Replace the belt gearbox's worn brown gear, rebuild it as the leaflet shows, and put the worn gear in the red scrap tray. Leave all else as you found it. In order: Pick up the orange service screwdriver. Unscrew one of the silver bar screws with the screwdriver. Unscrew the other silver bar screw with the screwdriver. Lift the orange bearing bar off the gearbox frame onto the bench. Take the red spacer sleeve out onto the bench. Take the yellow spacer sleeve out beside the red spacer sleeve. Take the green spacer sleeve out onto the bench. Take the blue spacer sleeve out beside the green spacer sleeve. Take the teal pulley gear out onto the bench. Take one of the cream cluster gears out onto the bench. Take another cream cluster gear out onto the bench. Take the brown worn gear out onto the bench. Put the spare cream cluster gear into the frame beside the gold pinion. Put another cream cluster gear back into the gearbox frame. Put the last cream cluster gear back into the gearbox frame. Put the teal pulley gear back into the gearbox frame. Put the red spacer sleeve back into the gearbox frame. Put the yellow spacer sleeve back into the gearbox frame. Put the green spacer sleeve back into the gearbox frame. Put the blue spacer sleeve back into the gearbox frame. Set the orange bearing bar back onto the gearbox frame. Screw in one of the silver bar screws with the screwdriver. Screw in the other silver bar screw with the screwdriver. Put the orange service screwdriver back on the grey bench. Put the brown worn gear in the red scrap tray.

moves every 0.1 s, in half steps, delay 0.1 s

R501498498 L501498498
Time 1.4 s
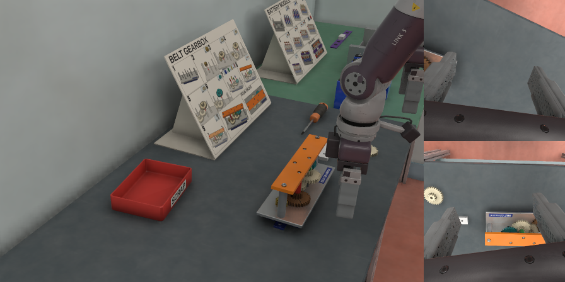C528 R612613503501600499475500403094e640496483 L566634441500600500474500403094e595519414

B502497498
B509489493
B517479486
B524469479
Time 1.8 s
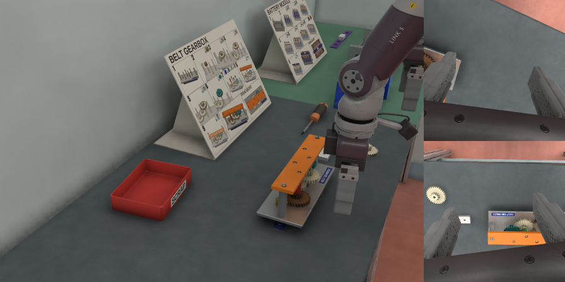C528 R612613507501600500473500404094e640496485 L565633445500600501473501404094e594519417

B529461474
B534455471
B536453469
B535453469
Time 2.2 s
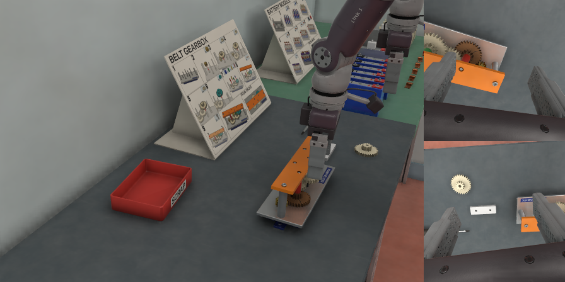C528 R611613534501600499465499406094e638496507 L559634476500600500465500406094e587519442

B533455471
B530460474
B525467478
B519476484
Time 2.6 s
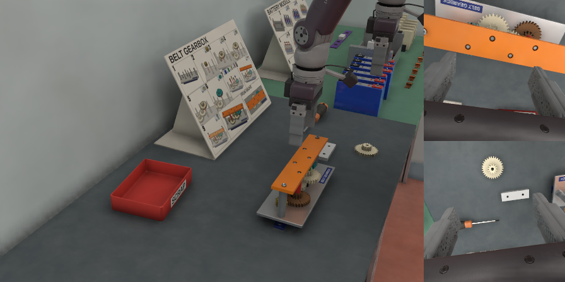C528 R613614560501600499457499410094e637496532 L556634508500600500457500410094e581518472

B511487491
hold
hold
hold
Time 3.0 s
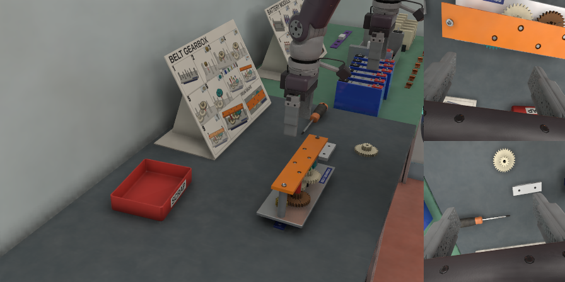C528 R614613567501600499455499411094e638495540 L556634515500600500455500411094e579518483

R502500501
hold
hold
hold
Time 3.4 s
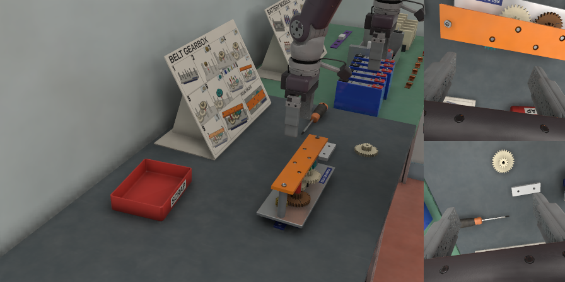C528 R614613567501600499455499411094e637496540 L556634515500600500455500411094e579519483

hold
hold
hold
R484514520500520500471
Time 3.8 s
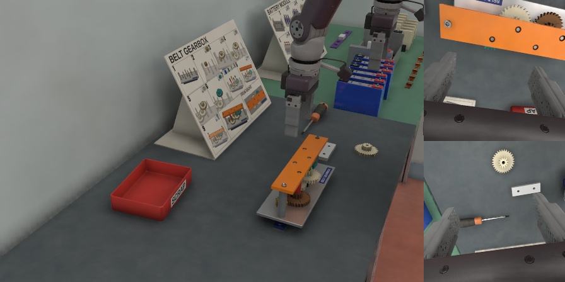C528 R614613566501600499455499411094e637496540 L556633515500600500455500411094e579519483

R464532543500542500500
R452542557500554500500
R446544562502560501500
R446544562502562501500
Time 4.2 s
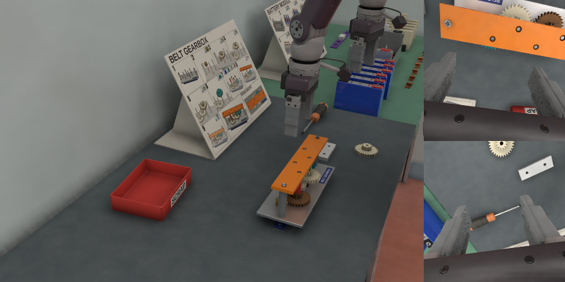C528 R606621576501600498429500430065e630502549 L556634515500600500455500411094e579519483

R447544561503562502500
R446546562503564502500
R446548562503564502500
R451556558502566501500
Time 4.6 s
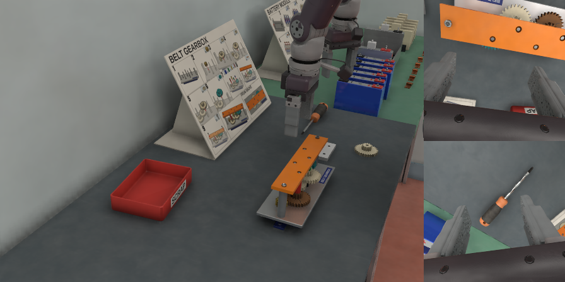C528 R594632591501600499404501471065e620514561 L556633515500600500455500411094e579519483

R457568548502570501500
R471580531503570502500
R484586516503566502500
R494578505503556502500
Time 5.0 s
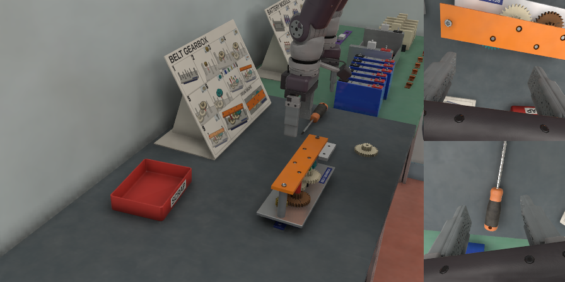C528 R586648600501600499403501523065e612531570 L556634515500600500455500411094e579519483

R498566499503546502500
R499538497502526504500
hold
hold
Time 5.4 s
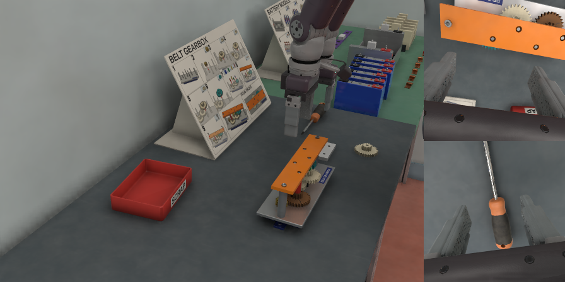C528 R585660601500600500413500549065e608542574 L556634515500600500455500411094e579518483

hold
hold
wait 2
R501496496
hold
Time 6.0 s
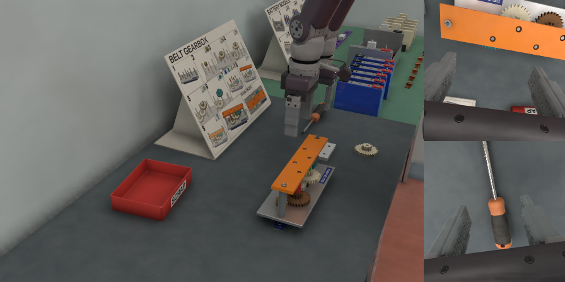C528 R585660601500600500412500548065e609542574 L556634515500600500455500411094e579519483

R502496497
hold
hold
R506516509501500498490
R513536521
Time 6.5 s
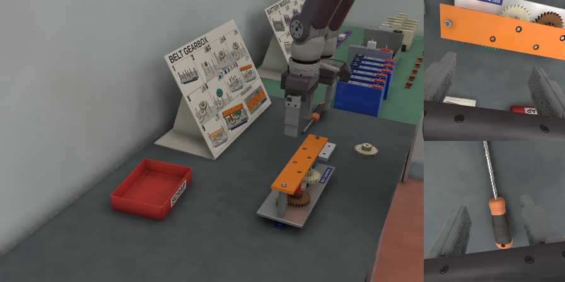C528 R585660601500600500412500548064e609542574 L556634515500600500455500411094e579519483

R513546521500500500500
R509546516
R505540506
R503532499
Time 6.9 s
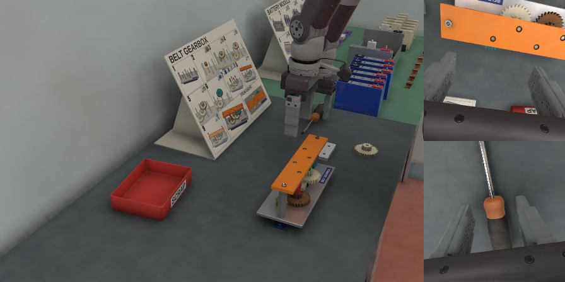C528 R587671605500600500412500548055e609551578 L556634515500600500455500411094e579519483

R502516497
R502504497
hold
hold
R499496497500500500460 L501498498500500500462
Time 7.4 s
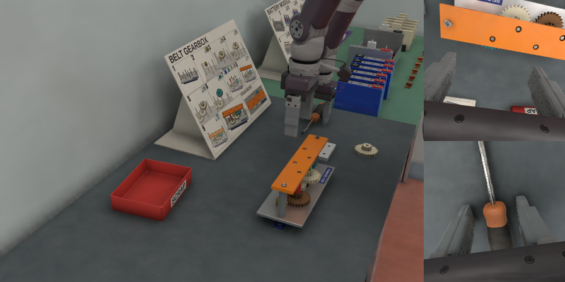C528 R588674605500600500412500548055e609556578 L556634515500600500455500411094e579518483

R499496497500500500460
R501498498500500500462
R501498498
R501492498500498500500
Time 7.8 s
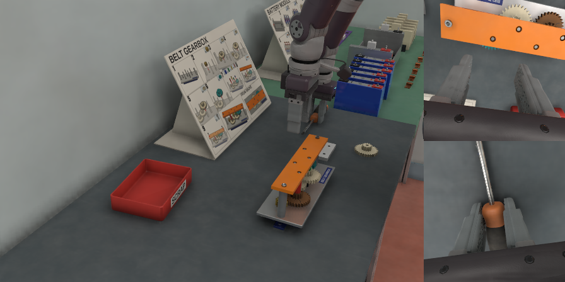C528 R587674605500600500412500548026e609556578 L556633515500600500455500411056e579519483

R501464498500494500500
R501432498500484500500
R501408496500456500500
R501392496500428500500
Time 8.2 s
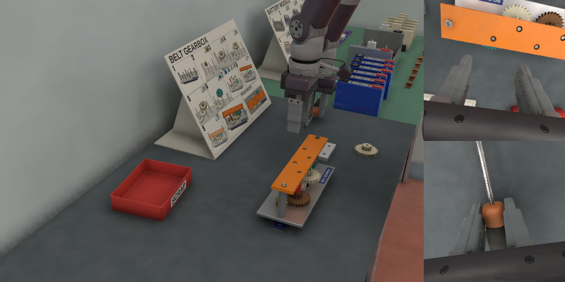C528 R587667606500600500410500543026e610549577 L556634515500600500455500411056e579519483

R501390496499414497500
R500394493499410497500
R496402485498410499500
R490416472497410501500
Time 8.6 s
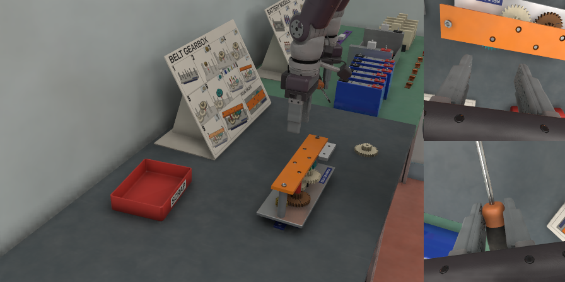C528 R587644605500600501402500482026e614530572 L556633515500600500455500411056e579519483

R482438449495408504500
R473460426493408507500 L501494496503500499500
R465478409492410512500 L501466488521498495500
R462488399490412515500 L499438480540496491500
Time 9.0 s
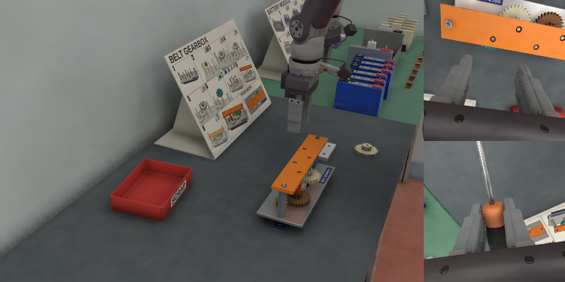C528 R583630595497600496436495424026e615519564 L556633515500600500455501411056e579518482

R467492405489424517500 L497430479551496489500
R472494416490434518500 L498432482558496486500
R473496422489436519500 L499430487562496484500
R467494413488428525500 L500428490569498484500
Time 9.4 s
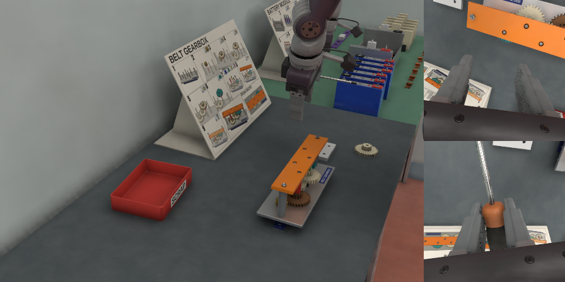C528 R576629575490599486491485402026e613516556 L555619511508593536459536416056e580508464

R462494399486420534500 L496430492571498485500
R460492395489420541500 L493456496544498491500
R461492394490420547500
R463490398490424551500
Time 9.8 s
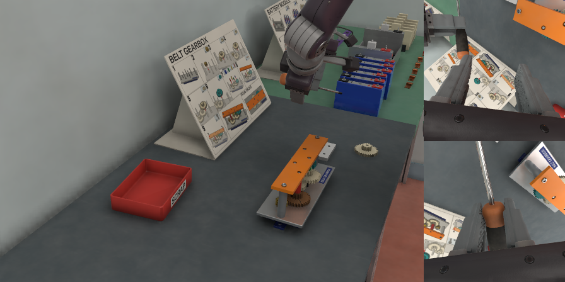C528 R568628555480593470550483415026e611516550 L554606510515568572466572440056e580509451

R465490402491428552500e486518481
R470490409492436550500e481518485
R476492425492448543500e485522487 Le499502502
R486494457495470525500
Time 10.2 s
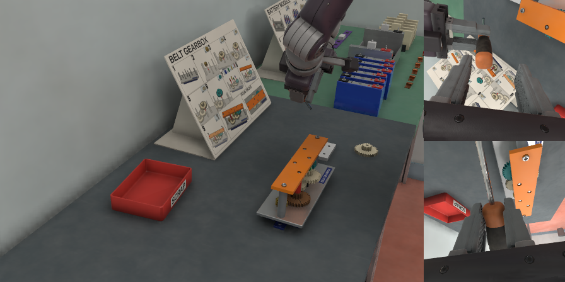C528 R560626533469581450589506455026e608520545 L554606510515567573466573440056e579510451

hold
hold
hold
hold
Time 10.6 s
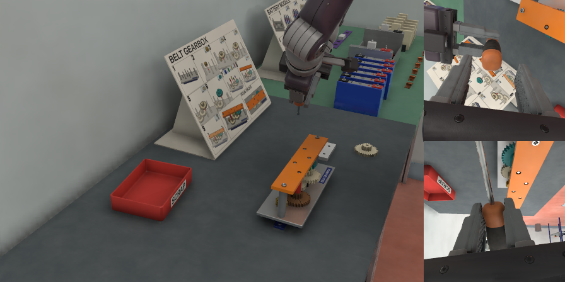C528 R558626528467576444593515466026e608522545 L554606510516567573466573440056e579510451

L504498498
R504498498
L504496498
hold
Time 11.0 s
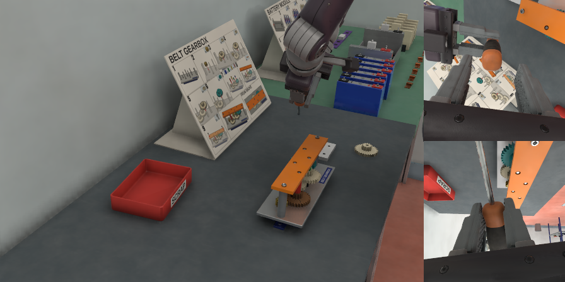C528 R558626528467576444593515466026e608522545 L555606510516567573466573440056e580509451

hold
R502498497 L502502501
R498486484 L503512517
R495474472 L504522534
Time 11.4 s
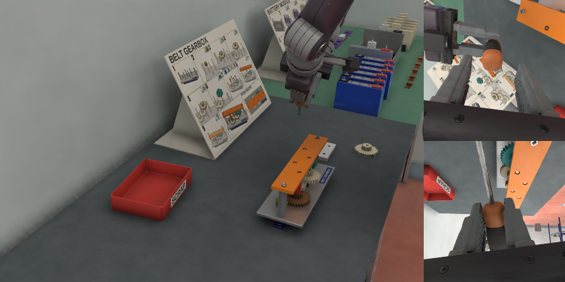C528 R558626527467576444593515466026e608522544 L555607510515567573466573440056e580509451

R495468468 L506526538
R497470469 L508528532
R497480479 L507518519
R500492493
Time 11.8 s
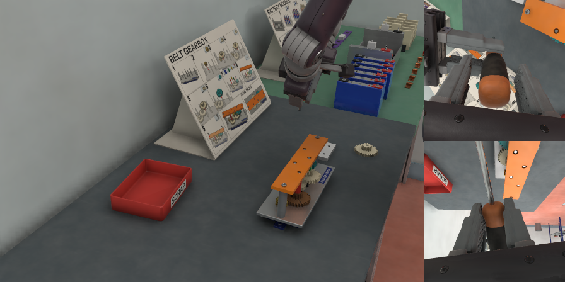C528 R557620521467576444593515466026e609517539 L556613518516567573466573440056e577514456

hold
hold
L503498499500500500460
L503498499500500500460
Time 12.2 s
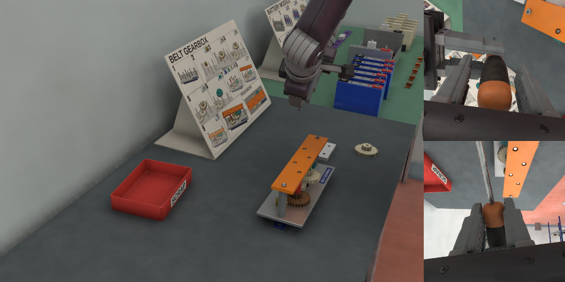C528 R556619521467576444593515466026e610517539 L556613518516567573466573440056e577515457

L503498499500500500460
L503498499500500500490
L503500499500500500490
L501500498501500503490
hold
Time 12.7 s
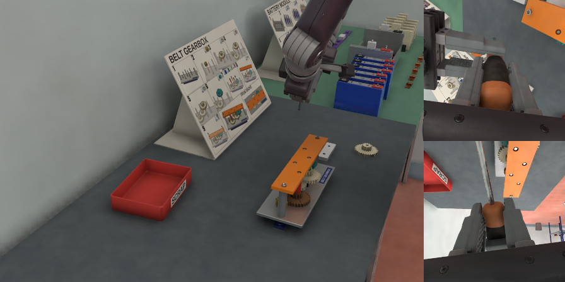C528 R556619521467576444593515466026e610517539 L556613519516567573467573440030e577515457

hold
L503498499
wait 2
R504498498501500498534
hold
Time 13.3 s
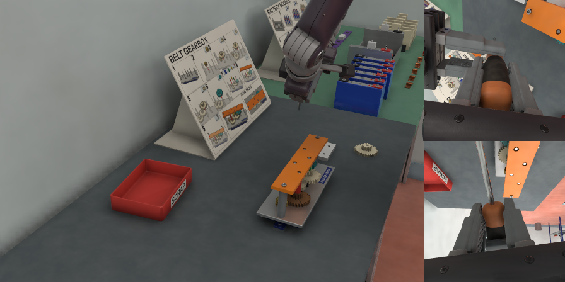C528 R556619521467576444593516466026e610517539 L556613519515567573467573440030e577515457

L501498498500500500500
hold
R506488509
R515466525
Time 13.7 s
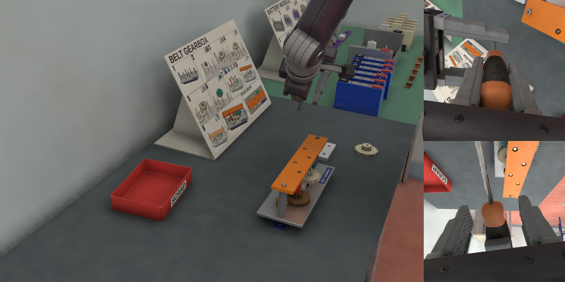C528 R557619521467577445593515466060e610516539 L556613518515567573466573440030e577515457

R531458540505502496500 L503498499
R548466557514502490500
R562484566524504482500 L506496499495514514500
R570504572531506475500 L509492501484538538500
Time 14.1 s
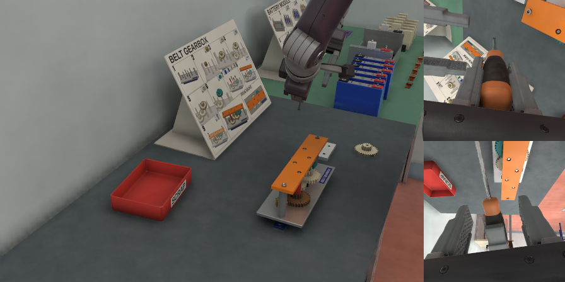C528 R565612531470582451593513466060e617510540 L556613518516567572465572440030e577515457

R576516573535508473500 L511490502480556551500
R576518573537508474500 L509488504477562555500
R576518573536508476500 L509486504477564552500
R574516572531508480500 L509486501477568548500
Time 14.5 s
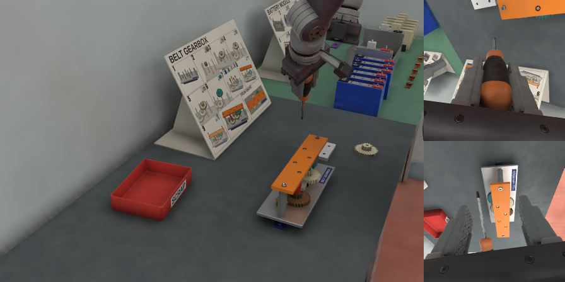C528 R581615548484595475593505463060e624504540 L558611519513583554420541457030e583510459

R574516572527508482500 L509486501479570541500
R574514572524508482500 L509486504480572537500
R570512564522508486500 L511486502479574534500
R559512555518508488500 L511486502480576530500
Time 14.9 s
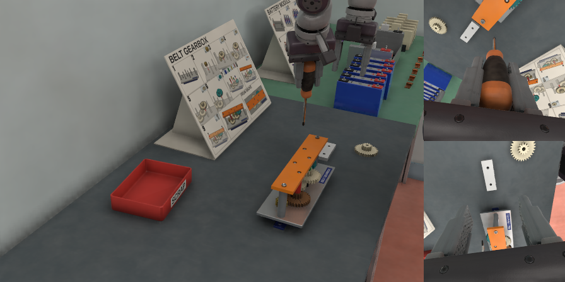C528 R597619563496600493591501458060e628503542 L560608520509594533400508505030e587506463

R543508536513506492500 L511484502480578525500
R519502515 L511484502483580522500
R506498502 L511484502482582519500
L511484502484582516500
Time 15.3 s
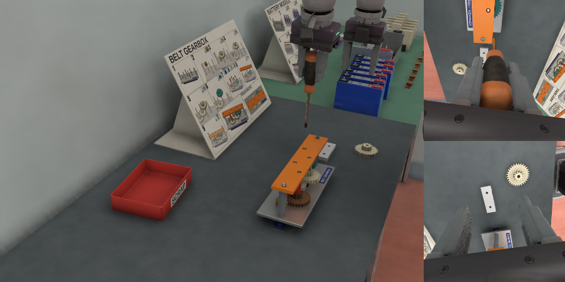C528 R604620570500600500589500455060e630503545 L562605521504599514422494562030e590505467

L509484504488582511500
L511486505488582507500
L510490507492584504500
L512500508495584504500
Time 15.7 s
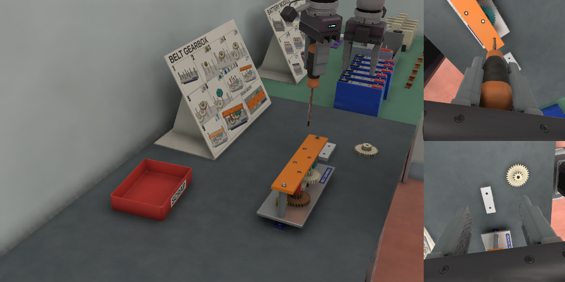C528 R604620570500600500589500455060e630503545 L564602523501600502475498597030e592506471

L513508506498584503500
L512510508500584500500
L510510507500584500500
L510512507502584501500
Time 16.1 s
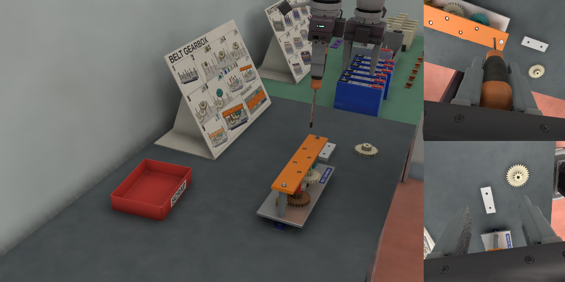C528 R604620570500600500589500455060e630503545 L566604525500600500540500592030e593507474

L508510506502564501500
L506504502500530500500
hold
hold
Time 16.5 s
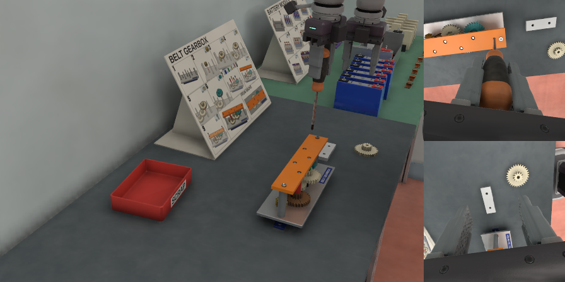C528 R604620570500600500589500455060e630503545 L567606526499600500571501570030e593508476

hold
hold
L501498496
R499498497 L499498494
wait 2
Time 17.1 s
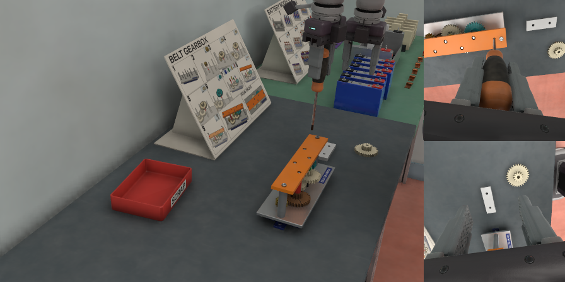C528 R604620570500600500589500455060e630503545 L567606526500600500571500570030e593508476

hold
L504498498
L507500500500502500500
L509502501
L509504501501502498500
L509504501501504498500
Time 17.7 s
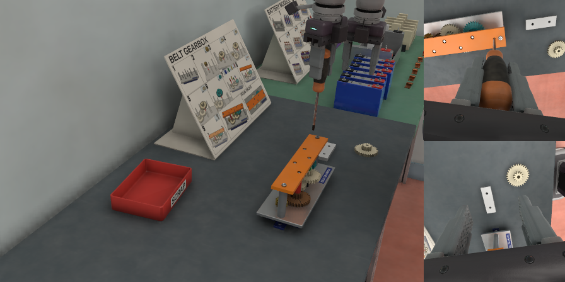C528 R604620570500600500589500455060e630503545 L568607527500600500572501570030e593509476

L509504501
L509502501
L510502500500502500500
L510504500
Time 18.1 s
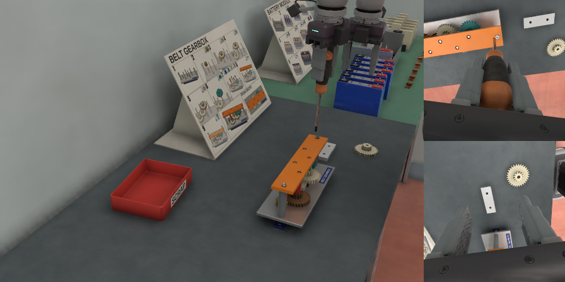C528 R604620570500600500589500455060e630503545 L570608527500600500573500568030e594509477

L507506500500502500500
L504506501
L503506499502502501500
L502508497
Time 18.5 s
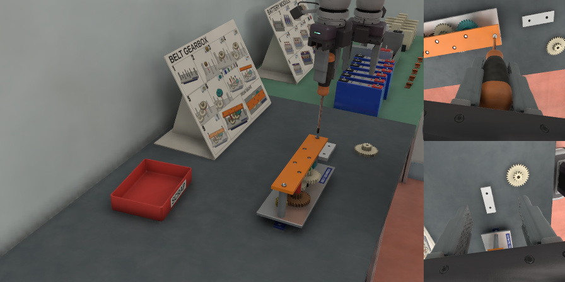C528 R604620570500600500589500455060e630503545 L571610528500600500574500567030e594510478

L502508497
L502508497
L501508498
L499508497
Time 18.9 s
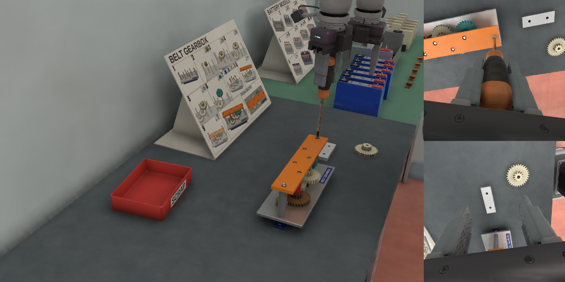C528 R604620570500600500589500455060e630503545 L571612528500600500574500567030e594511479

L502498497
hold
L499498497
hold
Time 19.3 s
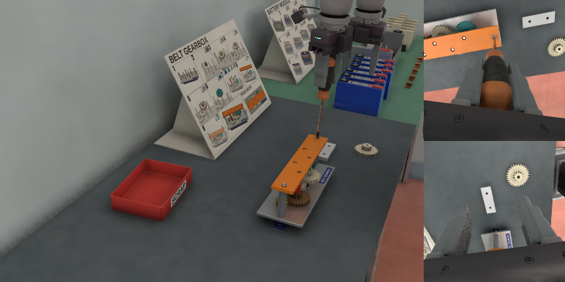C528 R604620570500600500589500455060e630503545 L572612528499600500574500567030e594511479

hold
hold
L501502498
L501504498500492500500
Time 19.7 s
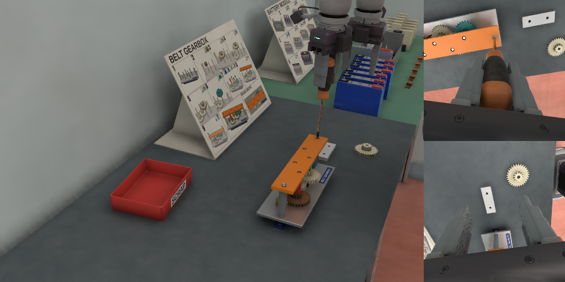C528 R604620570500600500589500455060e630503545 L571612528500600500574500567030e594511479

L499506497500450500500
L501506496500408500500
L502504497500390500500
L502504497500386500500
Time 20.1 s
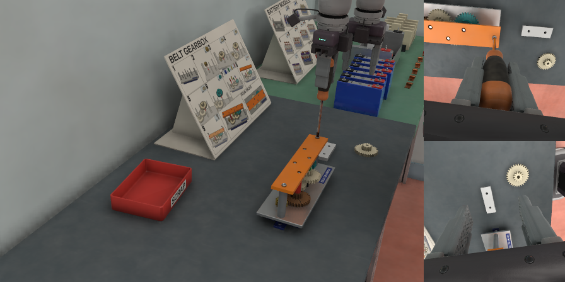C528 R604620570500600500589500455060e630503545 L571612528500600500545500589030e594511479

L501504498500384500500
L499504497500384500500
L501504496500386500500
L502504497500384500500
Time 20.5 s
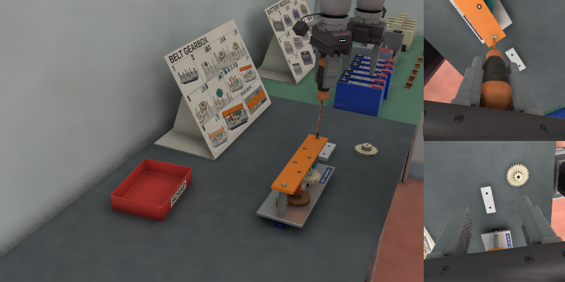C528 R604620570500600500589500455060e630503545 L571612528500600500460500591030e594511479

L502504497500384500500
L501504498500384500500
L499504497500386500500
L501504496502386501500
